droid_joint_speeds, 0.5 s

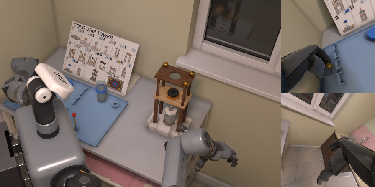R joints 79 94 -66 133 75 -69 64, 542 -224 1217, 0 0 -100, 100 0 0, 96, tips 17 -13 122, 29 106 123, 6 107 125, -18 107 121. L joints -24 53 31 45 72 -33 -13, 116 856 802, 0 0 -100, -54 -84 0, 16, tips 16 -30 124, 25 -64 125, 6 -63 124, -13 -40 64. Torso joints 748. Base. Camera -14 -780 2315, 30 62 -72, 91 -40 3

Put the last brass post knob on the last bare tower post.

[0.00, 0.00, 0.00, 0.00, 0.00, 0.00, 0.00, 0.00, 0.000, 0.000, 0.000, 0.000, 0.000, 0.000, 0.000, 0.000, 0.000, 0.000, 0.000, 0.000, -0.22, -0.02, 0.06, 0.34, -0.14, -0.06, 0.30, 0.99, 0.000, 0.000, 0.000, 0.000, 0.002, 0.000, 0.000, 0.000, 0.000, 0.000, 0.000, -0.010, 0.000, 0.000, 0.000, 0.000]
